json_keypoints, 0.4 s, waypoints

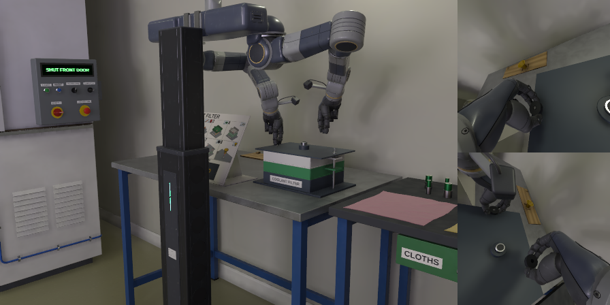R 373 -243 1078, 0 0 -100, 65 76 0, 23, tips 15 25 125, 24 64 126, 6 64 125, -10 43 56, -22 42 51. L 316 -53 1019, -1 0 -100, -86 -51 1, 23, tips 15 -26 124, 24 -64 125, 6 -64 125, -10 -40 60, -21 -39 55. Base. Camera -962 -1181 1270, 66 73 -17, 74 -67 -1
{"right": {"points": [373.8, -242.9, 1197.9, 359.1, -259.2, 1078.0, 387.5, -226.4, 1077.9], "thumb": [14.8, 25.3, 124.6], "index": [23.7, 63.6, 125.6], "middle": [6.1, 63.6, 125.4], "ring": [-10.2, 42.9, 55.9], "little": [-21.9, 41.5, 51.2]}, "left": {"points": [316.6, -52.4, 1138.8, 297.4, -63.5, 1018.9, 334.2, -41.7, 1018.6], "thumb": [14.7, -26.3, 124.1], "index": [24.2, -64.5, 125.4], "middle": [5.8, -63.8, 124.9], "ring": [-9.8, -40.3, 60.4], "little": [-21.0, -39.2, 54.5]}, "base": [0.0, 0.0, 0.000]}

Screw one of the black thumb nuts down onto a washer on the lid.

{"right": {"points": [374.4, -242.6, 1197.8, 364.7, -252.9, 1077.9, 382.9, -232.1, 1077.8], "thumb": [17.6, 40.5, 120.8], "index": [22.1, 52.8, 122.6], "middle": [6.0, 60.6, 124.0], "ring": [-10.5, 42.3, 56.4], "little": [-21.4, 41.5, 51.8]}, "left": {"points": [317.6, -52.6, 1139.0, 304.3, -58.4, 1019.1, 329.0, -46.8, 1018.9], "thumb": [17.9, -53.4, 114.4], "index": [22.0, -50.9, 121.2], "middle": [5.2, -52.3, 120.0], "ring": [-9.8, -41.3, 57.4], "little": [-20.7, -39.3, 53.5]}, "base": [-0.1, 0.3, 0.000]}
